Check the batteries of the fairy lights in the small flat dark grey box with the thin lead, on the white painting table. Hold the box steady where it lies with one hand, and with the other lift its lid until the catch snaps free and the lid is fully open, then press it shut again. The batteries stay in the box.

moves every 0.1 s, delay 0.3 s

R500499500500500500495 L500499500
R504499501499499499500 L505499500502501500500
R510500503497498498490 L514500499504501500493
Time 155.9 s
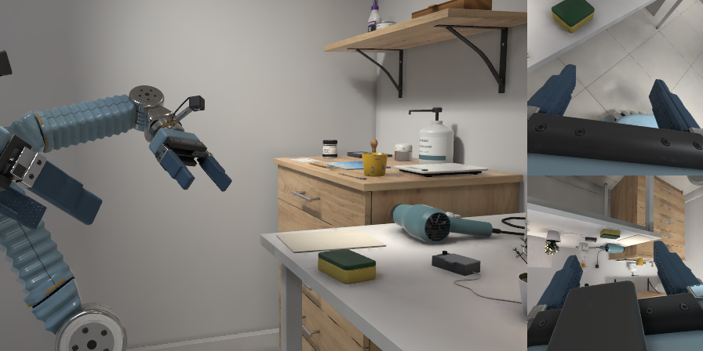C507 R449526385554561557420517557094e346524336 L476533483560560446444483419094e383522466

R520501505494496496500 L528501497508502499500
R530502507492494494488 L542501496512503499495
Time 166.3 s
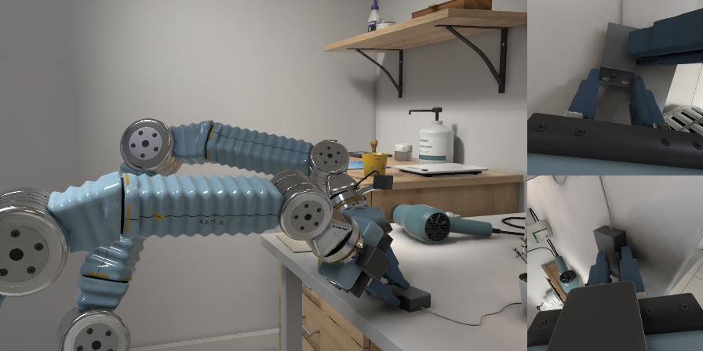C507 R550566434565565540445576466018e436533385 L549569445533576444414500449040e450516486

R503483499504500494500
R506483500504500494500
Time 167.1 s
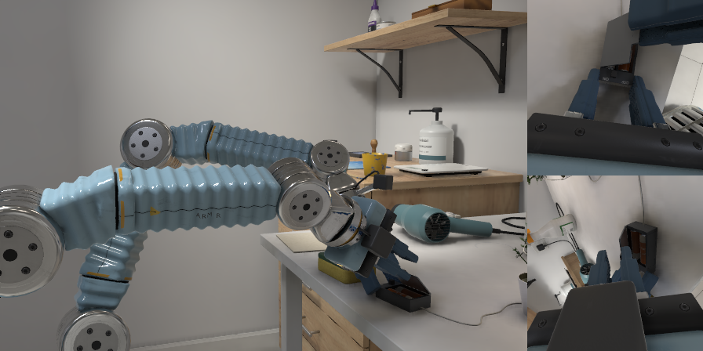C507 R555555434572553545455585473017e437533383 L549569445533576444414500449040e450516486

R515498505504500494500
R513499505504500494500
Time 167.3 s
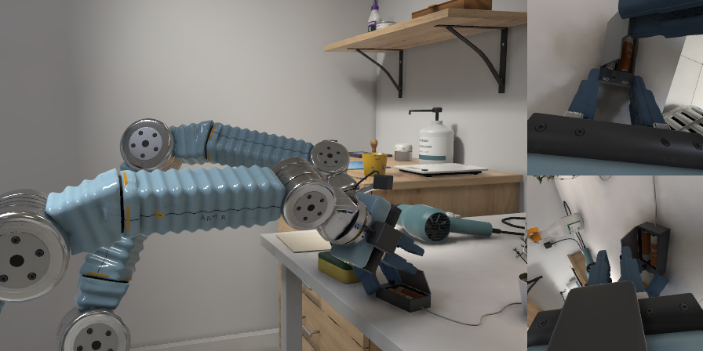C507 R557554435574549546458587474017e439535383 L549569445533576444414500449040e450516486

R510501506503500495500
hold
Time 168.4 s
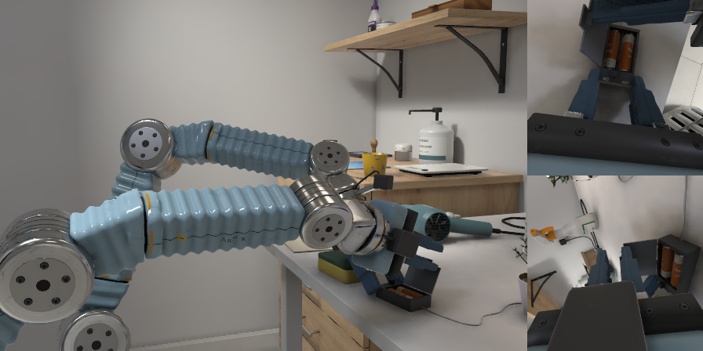C507 R564553437578539549466592479017e442538382 L549569445533576444414500449040e450516486

R513501502
R511506502500500499500
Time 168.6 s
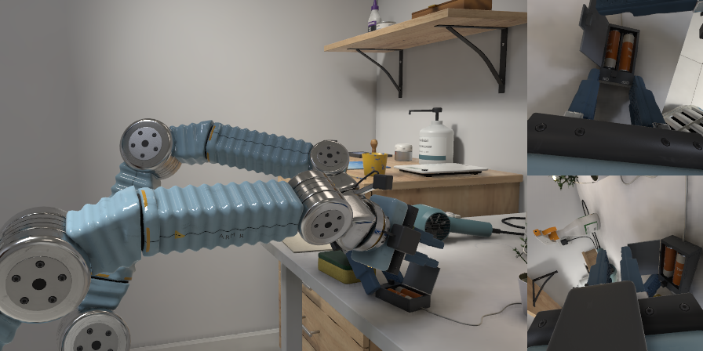C507 R565551436578539549466592479017e443539383 L549569445533576444414500450040e450516486

R508508502
R502507501
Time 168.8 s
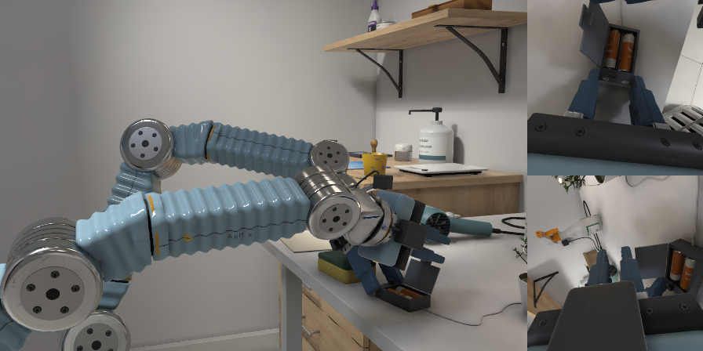C507 R567551436578540549466592479017e445541384 L549569445533576444414500450040e450516486

R497504498500500500500
R492499496499500502500
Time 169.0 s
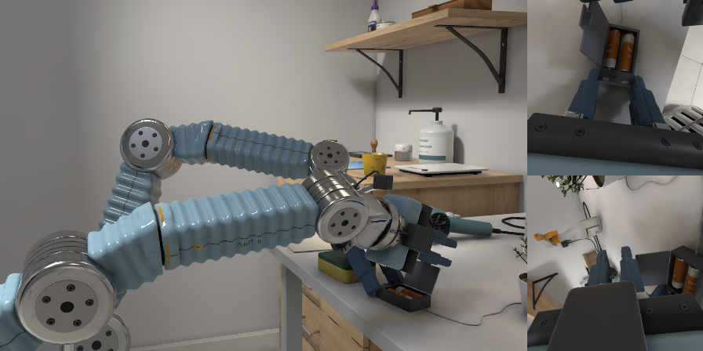C507 R569553437578539549466592479017e448546386 L549569445533576444414500449040e450516486

R490497494498500504500
R489497494497500505500
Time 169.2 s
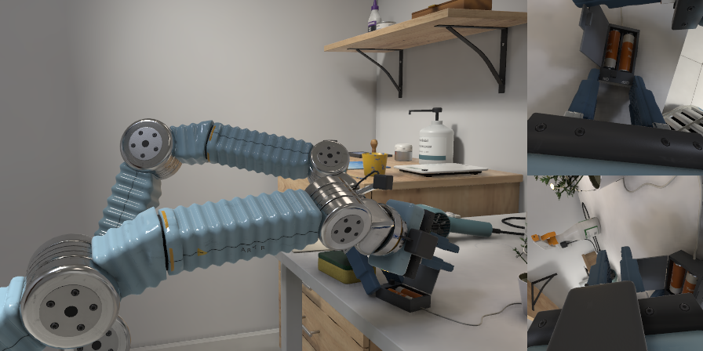C507 R569554437578539549467592479017e448546385 L549569445533576444414500450040e450516486

R488498493496500505500
R486500493496500506500
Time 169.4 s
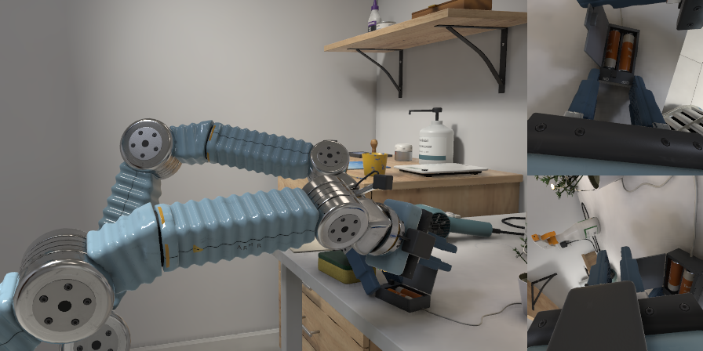C507 R568554436577541548465591479017e447544385 L549569445533576444414500450040e450516486

R485503492496500506500
R484506492496500507500
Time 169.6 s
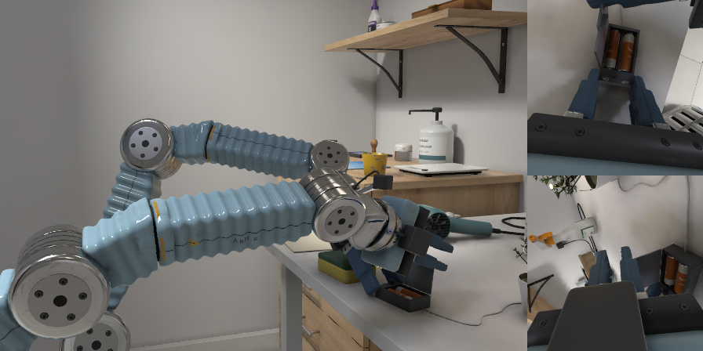C507 R566553435576544548463590477017e446544385 L549569445533576443414500450040e450516486

R485509492495500507500
R487511494495500508500
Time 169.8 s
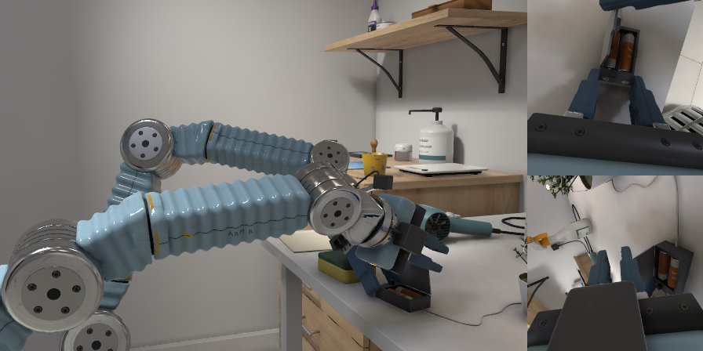C507 R563554433574549546458587474017e444541384 L549569445533576443414500450040e450516486

R489513496495500507500
R491514500496500507500
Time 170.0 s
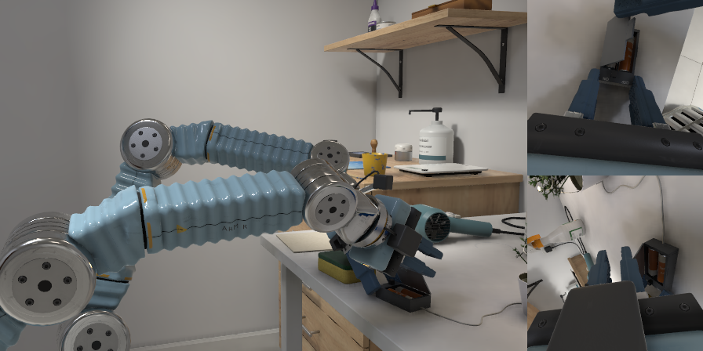C507 R561556432572554545454584472017e443539384 L549569445533576444414500450040e450516486

R493512503497500506500
R494509504498500504500
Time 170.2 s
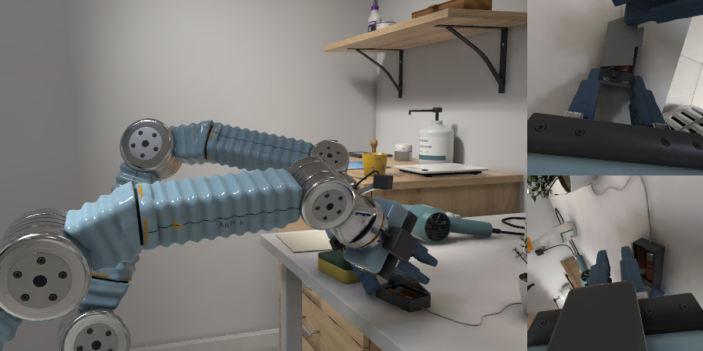C507 R559559431569559543450581469017e442539384 L549569445533576444414500449040e450516486

R495506502498500502500
hold
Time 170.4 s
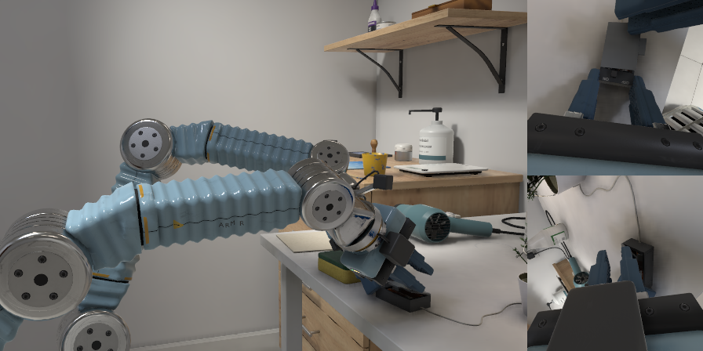C507 R557562432566562541447578467017e443539385 L549569445533576444414500449040e450516486

hold
hold
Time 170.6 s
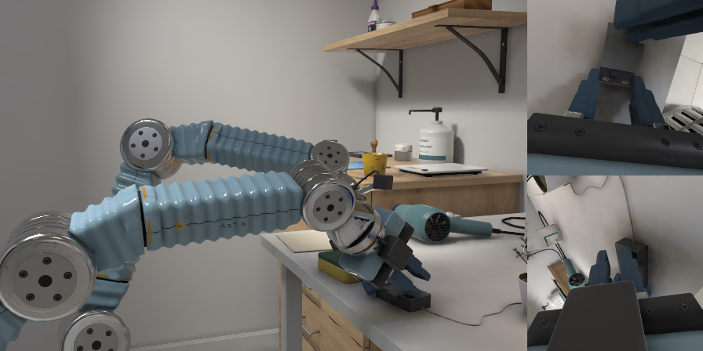C507 R557563432566564540446577466017e443539386 L549569445533576444413500450040e450516486

R497494500
R494485498 L500498499500499500520
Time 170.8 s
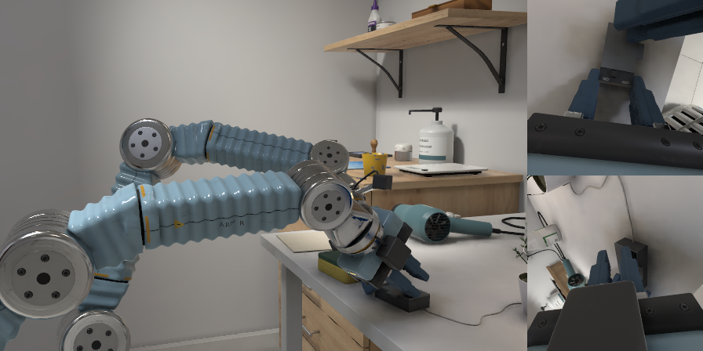C507 R557563432566564540446577466017e442539386 L549569445533576444413500450040e450516486

R489476492
R483471484
R475473475
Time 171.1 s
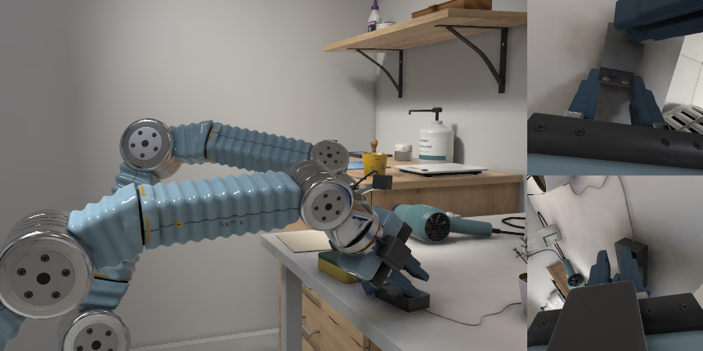C507 R556562432565564540445577466017e442539386 L549569445533576443413500450040e450516486

R468475467500500500526
R463478460 L498495501503501499500
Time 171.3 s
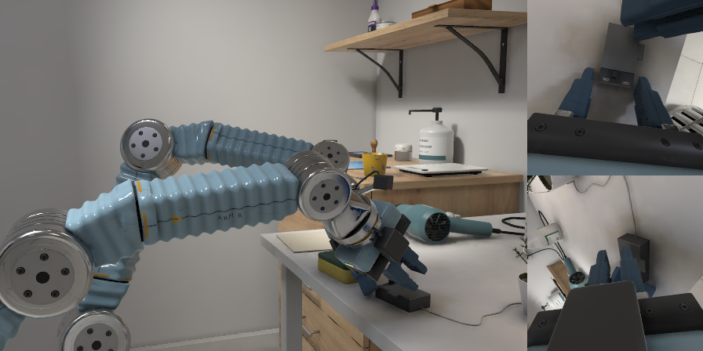C507 R555559431565564540445577466017e442538385 L549569445533576444414500449059e450516486

R462482458500500500540 L499492502506501499500
R461486457500500501536 L500487502511501498500
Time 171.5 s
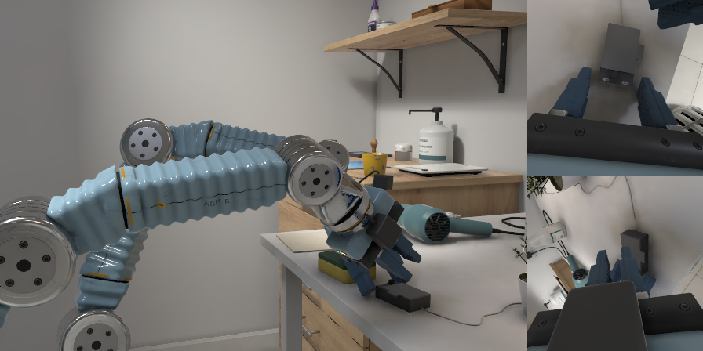C507 R550553425565564540446577466017e434529379 L549569445533576444414500449060e450516486

R462489458500500501540e461479474 L501484501516502497500
R465492461500500501532 L504482499519502496500
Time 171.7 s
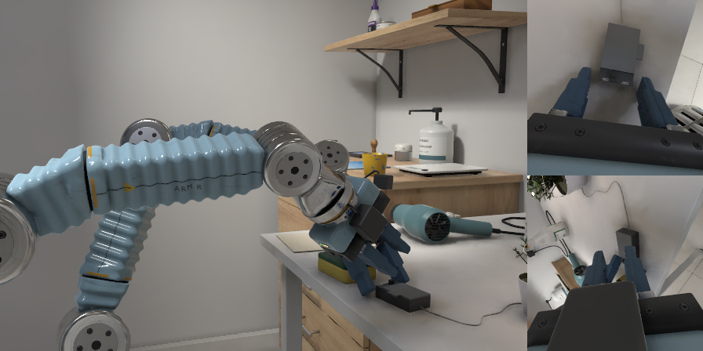C507 R543549418565564540446577466040e426523373 L549568445533577445413501450060e450516486

R470495466 L507482497520502496500
R478499474 L510484494521502497500
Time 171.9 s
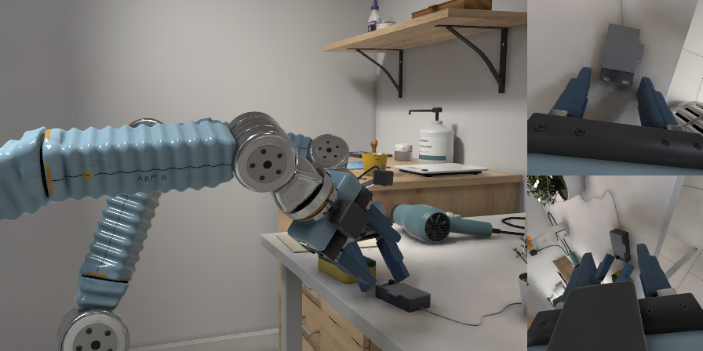C507 R536547410565564540446577466069e418519367 L549566445533580451413506451060e450516485

R485502482 L512486492521502497500e527510499
R492502491 L514490491521502496500
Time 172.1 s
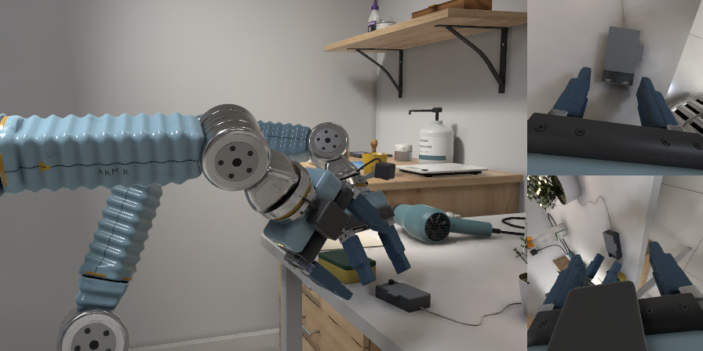C507 R529545402565564541446577466094e411516363 L550563445535585461413515454060e452517485

L515493491520502496500
L514496489521503496500
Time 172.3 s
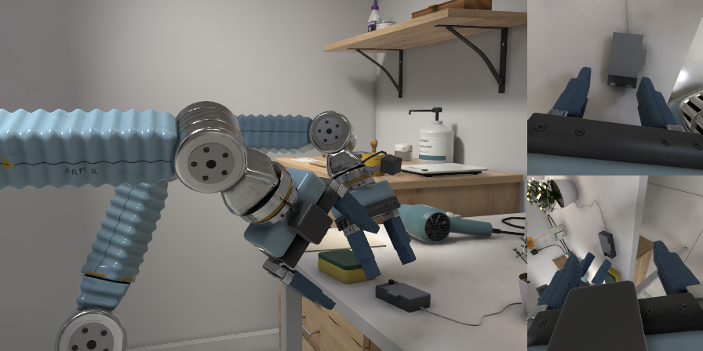C507 R525546398565564540445577466094e408515360 L552560444536589473412522458060e457518485

L514500489520502496500
L511504491518502496500
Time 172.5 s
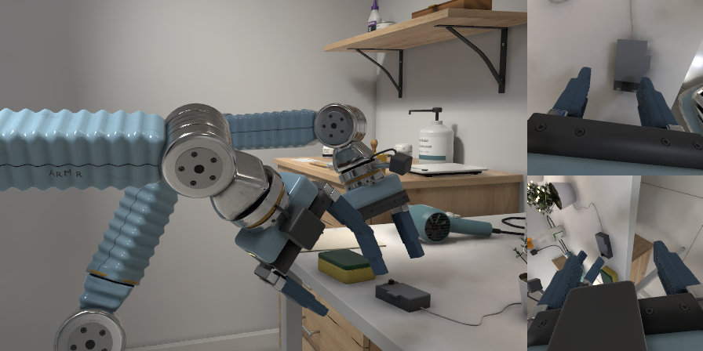C507 R524546396565564540445577466094e407515360 L555559443537591484412529462060e463521484

L507507494515502497500
L503509498510501498500
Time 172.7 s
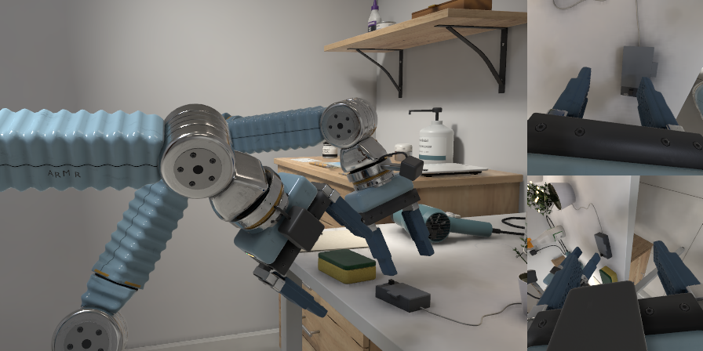C507 R524546396565564540445576466094e407515360 L558559440539592496412536469060e468523481

L501510500
L502506504501500499500
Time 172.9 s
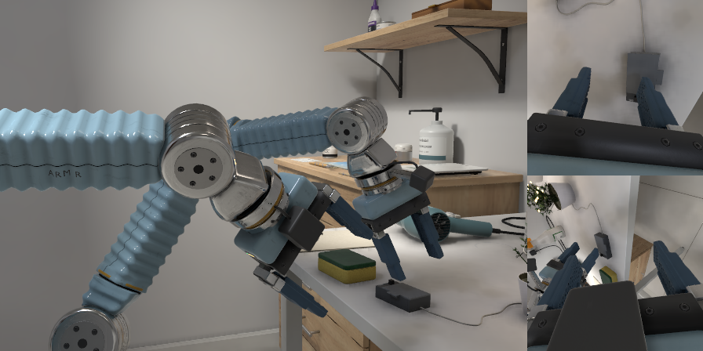C507 R524546396565564540445576466094e407515360 L560560439541591506413541474060e471524478

L506502509500500498500
L514502517501500498500
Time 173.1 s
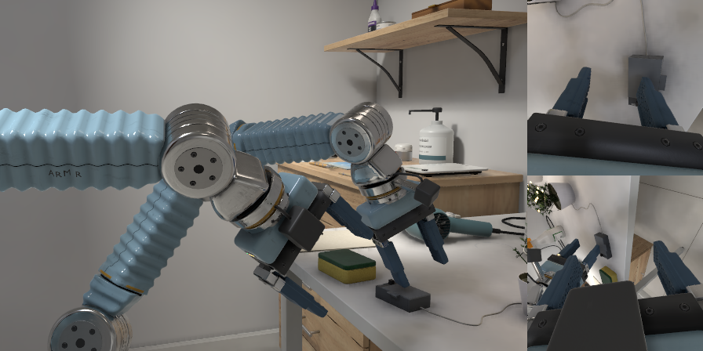C507 R524546396565565540445576466094e407515360 L561562438542590511413543477060e472524477

L520501524501499497500
L525501530501499496500
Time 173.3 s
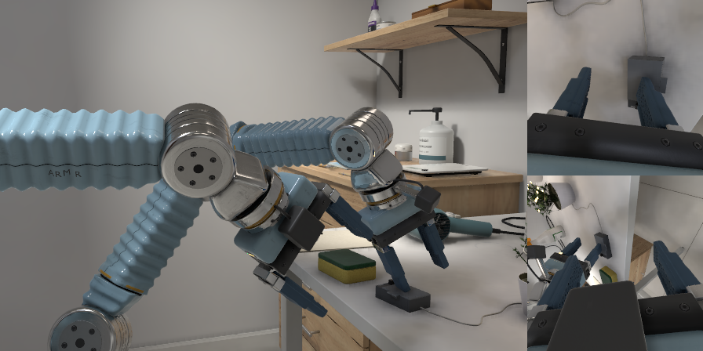C507 R524546396565564540445576466094e407515360 L561562439543590511413544477059e472524478

L528500534501499494500
L530500537502500494500e508508509
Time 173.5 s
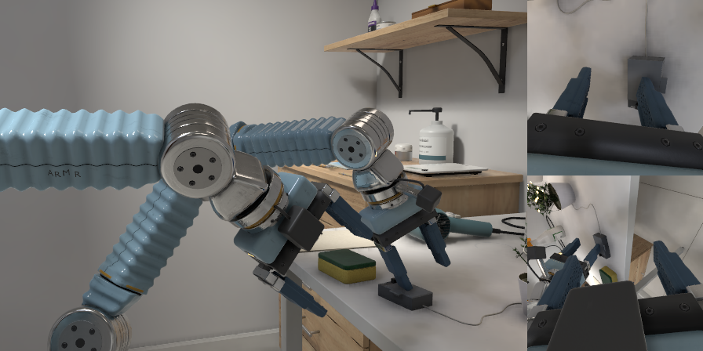C507 R524546396565564540445576466094e407515360 L564562442544589512414545477059e473525478

L531500538502500494500e510510509
L531500538502500494500e511511508
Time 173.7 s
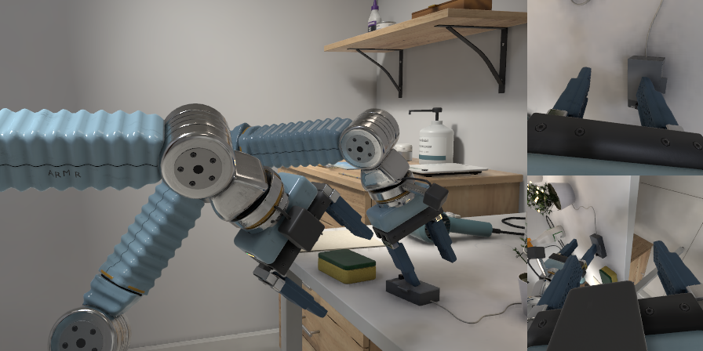C507 R524546396565564540445576466094e407515360 L569562448546588512415547477059e473525479

L530500537502499494500e511511507
L530500536502499494500
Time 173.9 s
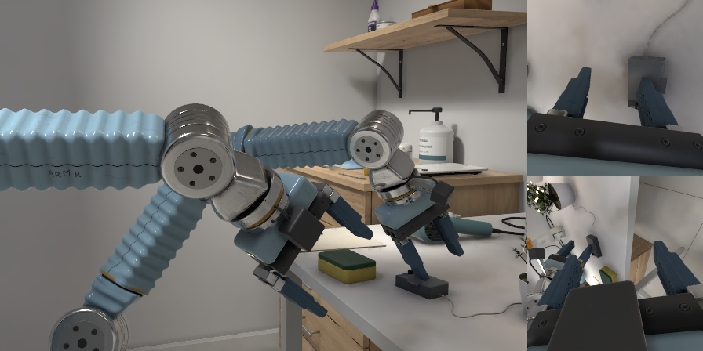C507 R524546396565564540445576466094e407515360 L574562455549586513417551477059e475527481

L529500535502499494500
L525501531502499495500
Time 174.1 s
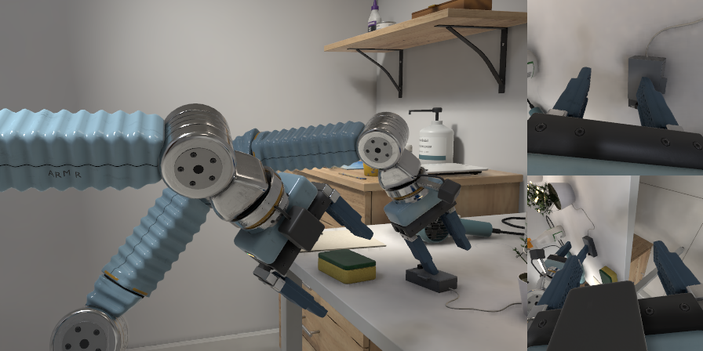C507 R524546396565564540445576466094e407515360 L580562461552584514419554478059e477529482

L521501526502500495500
L515501519
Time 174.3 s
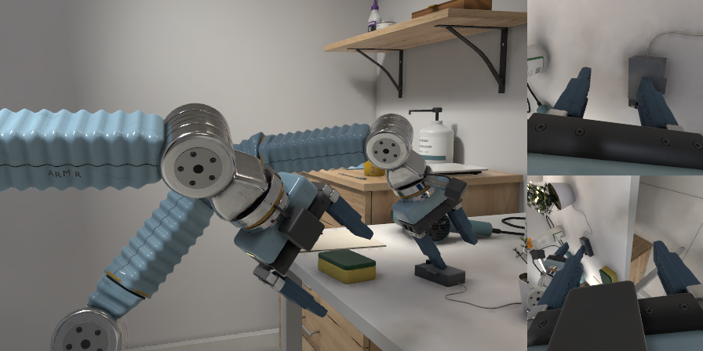C507 R524546396565564540445576466094e407515360 L584561466554583515420556477059e479530483

L511501514501500497500
L506502509
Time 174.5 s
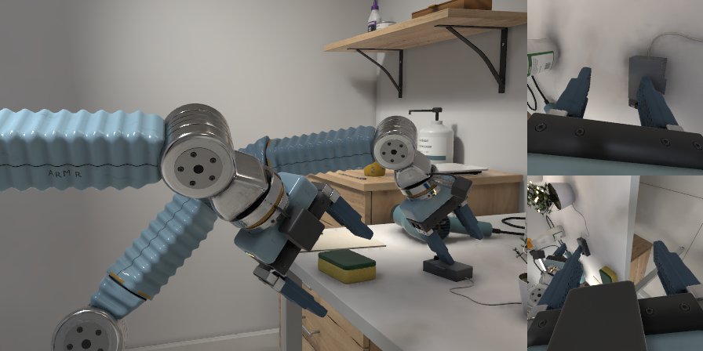C507 R524546396565564540445576466094e407515360 L590561473557581516422559478059e482533483

L503502504
hold
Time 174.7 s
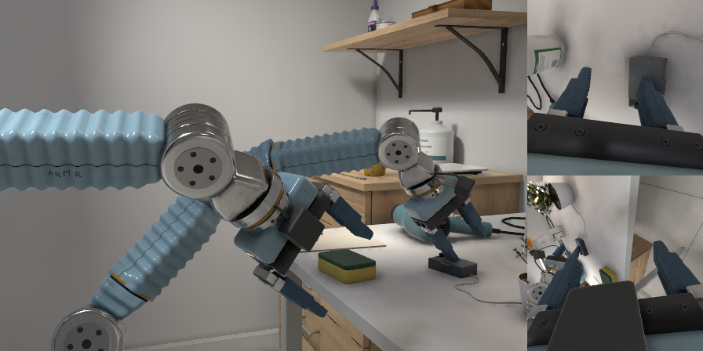C507 R524546396565564540445576466094e407515360 L593561477558580516423561478059e483534484

hold
L501494502
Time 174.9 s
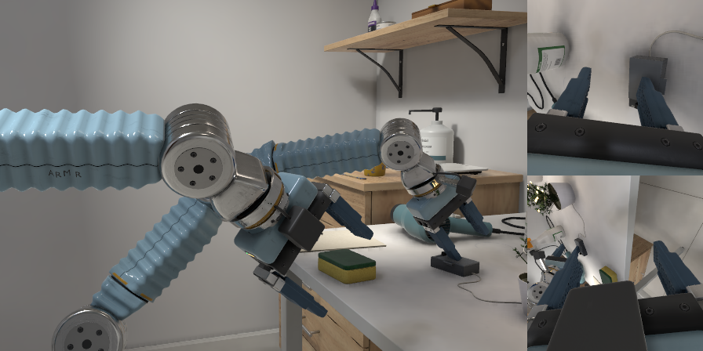C507 R524546396565564540445576466094e407515360 L594561478559579517424561478059e483535484

L500486502
L497476500
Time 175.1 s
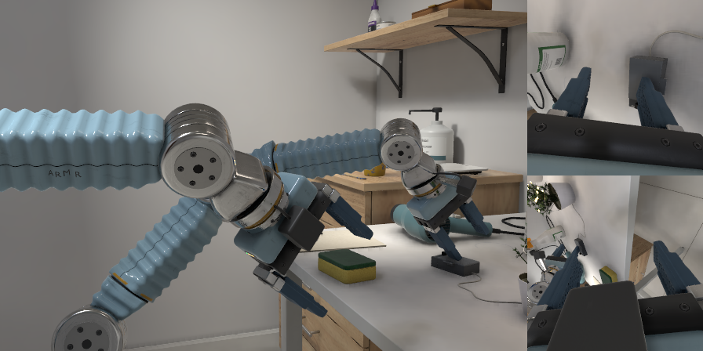C507 R524546396565564540445576466094e407515360 L594561478559579517424561478059e483535484

L492470497500500499507
L481466495
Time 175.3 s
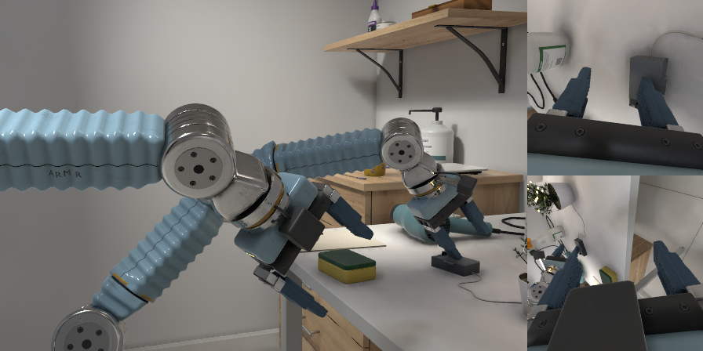C507 R525546396565565540445576466094e407515360 L594560478559579517424561478060e484535483

L469464492500500500520
L457467488
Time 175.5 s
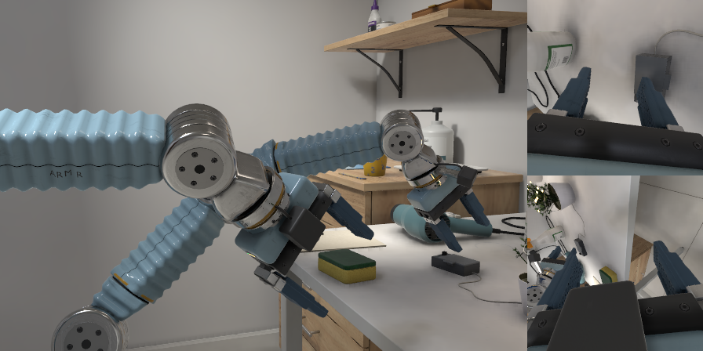C507 R524546396565565540445576466094e407515360 L593554478559579517424561478061e484535482

L452475486500500500514
L453484487
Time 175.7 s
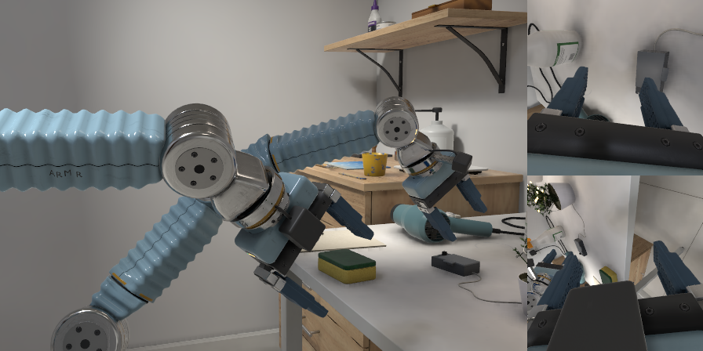C507 R524546396565565540445576466094e407515360 L588548477559579517424562478080e480531481

L458490489
L467495491
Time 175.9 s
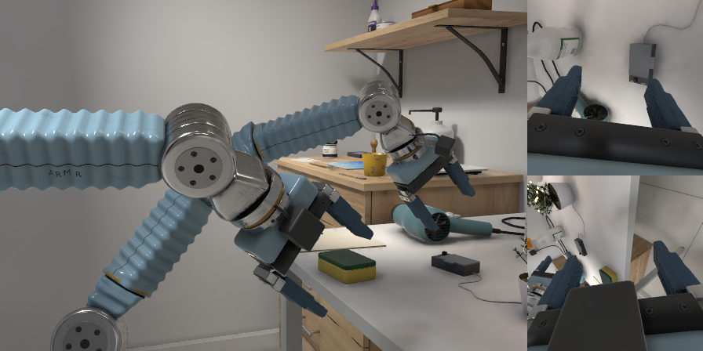C507 R524546396565565540445576466094e407515360 L579543474559579517424562478094e472526483

L477497493
L487498496
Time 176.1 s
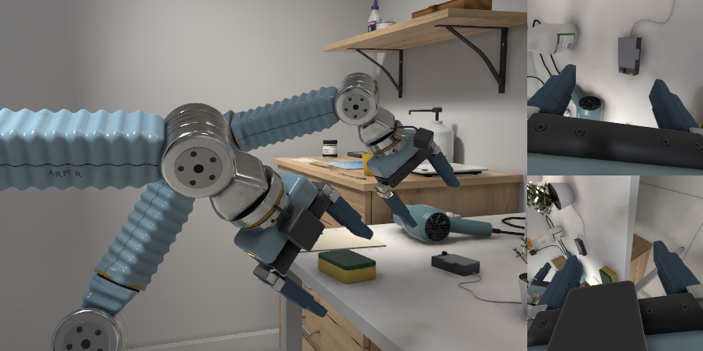C507 R524546396565565540445576466094e407515360 L571541472560578517425562478094e464521483

hold
hold
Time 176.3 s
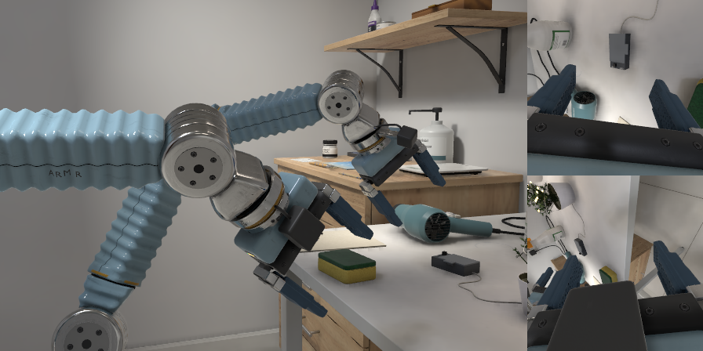C507 R524546396565565540445576466094e407515360 L566540470560578517425562478094e459519484

L499499500
hold
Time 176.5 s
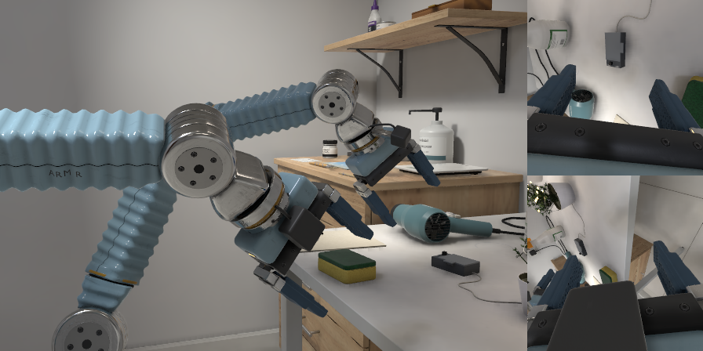C507 R524546396565565540445576466094e407515360 L565540470559579517424562478094e458518484

hold
hold
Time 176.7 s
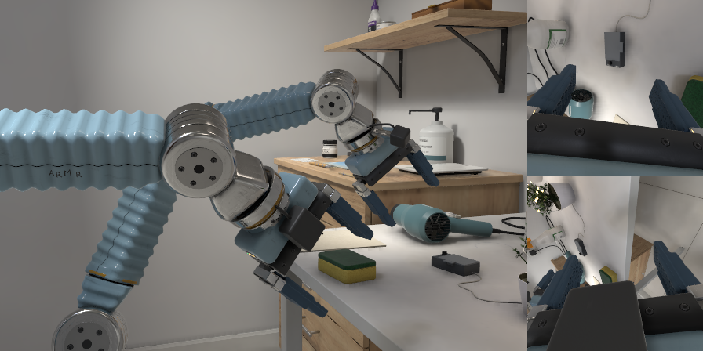C507 R524546396565565540445576466094e407515360 L565540470559579517424562478094e458518484

hold
hold
